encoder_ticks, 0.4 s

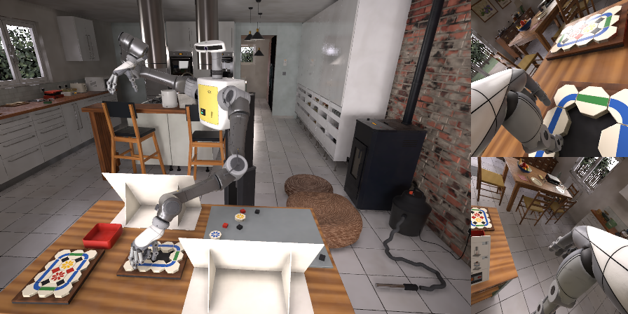R joints 95 59 -48 107 -101 102 -115, 550 -119 1444, 0 0 -100, 100 0 0, 104, tips 9 -10 133, 25 112 135, 7 113 135, -11 113 131. L joints 25 38 -21 66 28 -42 24, 723 499 891, 8 2 -100, -99 -15 -8, 37, tips 13 -14 134, 16 -87 136, 7 -47 79, -11 -44 71. Torso joints 914. Base. Camera 893 1291 1609, -56 -74 -37, -80 60 1
3125,2719,1500,3270,895,3209,745,104,9,-10,133,25,112,135,7,113,135,-11,113,131,2332,2480,1804,2794,2362,1567,2324,37,13,-14,134,16,-87,136,7,-47,79,-11,-44,71,914,0,0,2048

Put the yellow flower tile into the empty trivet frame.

3126,2719,1500,3271,895,3210,746,104,9,-10,133,25,112,135,7,113,135,-11,113,131,2246,2535,1841,2949,2370,1504,2350,37,13,-14,134,16,-88,136,7,-47,80,-11,-44,70,914,0,0,2048
